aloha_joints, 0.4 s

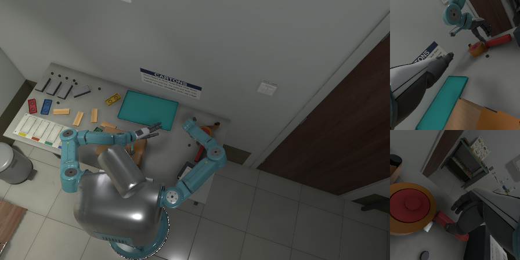R joints 104 42 -117 91 -101 101 -26, 488 -357 74, -5 1 -100, -27 -96 0, 38, tips 15 20 124, 22 73 126, 4 73 126. L joints 69 31 -78 124 25 -62 52, 462 -22 129, 23 -21 -95, -70 64 -31, 30, tips 56 -104 74, 27 -143 97, 5 -154 102. Torso joints 260. Base. Camera -172 -277 1758, 41 -1 -91, 16 -98 8
[1.208, 0.541, -1.364, 2.159, 0.430, -1.084, 0.914, 0.31, 0.056, -0.104, 0.074, 0.027, -0.143, 0.097, 0.005, -0.154, 0.102, 1.812, 0.738, -2.042, 1.596, -1.758, 1.754, -0.447, 0.40, 0.015, 0.020, 0.124, 0.022, 0.073, 0.126, 0.004, 0.073, 0.126, 0.260, 0.000, 0.000, 0.000]

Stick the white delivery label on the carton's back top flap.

[1.208, 0.541, -1.364, 2.159, 0.429, -1.085, 0.914, 0.31, 0.056, -0.104, 0.074, 0.027, -0.143, 0.097, 0.004, -0.153, 0.102, 1.861, 0.756, -2.023, 1.623, -1.732, 1.807, -0.462, 0.40, 0.014, 0.019, 0.124, 0.022, 0.074, 0.126, 0.004, 0.073, 0.125, 0.260, 0.000, 0.000, 0.000]
